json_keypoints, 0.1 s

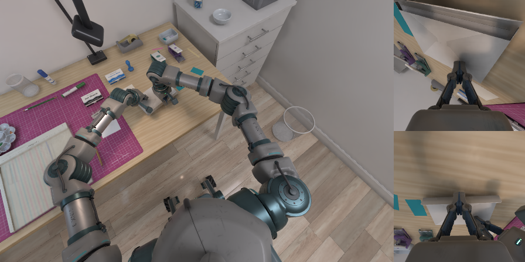R 645 -89 45, 5 2 -100, -30 95 0, 0. L 737 -2 24, 46 -37 -81, -23 83 -51, 0. Base. Camera 163 -27 737, 35 -18 -92, -45 -89 0
{"right": {"points": [638.5, -90.7, 165.2, 647.8, -98.0, 45.4, 641.8, -79.0, 45.4]}, "left": {"points": [680.7, 41.8, 121.0, 734.2, 5.9, 19.3, 738.8, -10.7, 29.5]}, "base": [0.0, 0.0, 0.000]}

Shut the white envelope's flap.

{"right": {"points": [656.5, -84.5, 160.3, 668.0, -91.9, 40.7, 662.0, -72.6, 40.6]}, "left": {"points": [680.5, 41.2, 117.7, 733.4, 5.6, 15.6, 738.0, -11.1, 25.7]}, "base": [-0.1, 0.0, 0.000]}
